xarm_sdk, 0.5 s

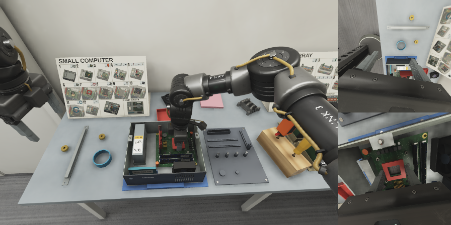R 521 -65 40, 0 0 -100, -100 1 0, 53. L 430 311 306, 0 0 -100, 97 -23 0, 87. Base. Head -3 47. Camera 130 -4 649, 68 -4 -73, -5 -100 0
right.set_servo_cartesian([521.0, -64.7, 40.4, 179.9, 0.0, -90.6])
right.set_gripper_position(410)
left.set_servo_cartesian([430.3, 310.8, 306.4, 180.0, 0.0, 76.7])
left.set_gripper_position(675)
base.move(0.0, 0.0, 0.0)
head.move(-2.9, 47.0)

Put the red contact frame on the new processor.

right.set_servo_cartesian([519.1, -65.2, 25.6, 179.9, 0.0, -90.6])
right.set_gripper_position(346)
left.set_servo_cartesian([430.2, 310.6, 306.5, 180.0, 0.0, 76.7])
head.move(-2.8, 47.0)
